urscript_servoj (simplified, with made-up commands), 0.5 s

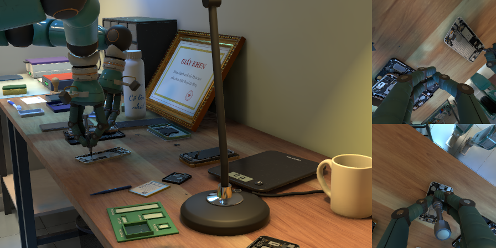R joints 123 53 -101 104 98 -67 -50, 487 -87 57, 1 0 -100, -57 82 0, 3, tips 0 -9 145, 12 9 146, -12 13 145. L joints 107 35 -73 60 -77 93 -91, 562 49 56, -29 -12 -95, -70 -65 29, 0, tips 0 6 145, 12 -4 146, -12 -3 146. Torso joints 382. Base. Camera 172 -1256 391, 43 87 -25, 90 -45 -2
right: servoj([2.1521, 0.9196, -1.7595, 1.8231, 1.7158, -1.1758, -0.8771])
right: rq_move(249)
right: set_thumb([0.000, -0.009, 0.145])
right: set_index([0.012, 0.009, 0.146])
right: set_middle([-0.012, 0.013, 0.145])
left: servoj([1.8617, 0.6109, -1.2773, 1.0396, -1.3476, 1.6166, -1.5797])
left: rq_move(255)
left: set_thumb([0.000, 0.006, 0.145])
left: set_index([0.012, -0.004, 0.146])
left: set_middle([-0.012, -0.003, 0.146])
set_torso([0.382])
set_base([0.000, 0.000, 0.0000])

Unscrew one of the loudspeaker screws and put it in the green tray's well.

right: servoj([2.1480, 0.9153, -1.7592, 1.8176, 1.7130, -1.1747, -0.8782])
right: rq_move(255)
right: set_thumb([0.000, 0.005, 0.138])
right: set_index([0.012, 0.003, 0.144])
right: set_middle([-0.012, -0.005, 0.137])
left: set_thumb([0.000, 0.004, 0.144])
left: set_index([0.012, -0.002, 0.145])
left: set_middle([-0.012, -0.002, 0.146])
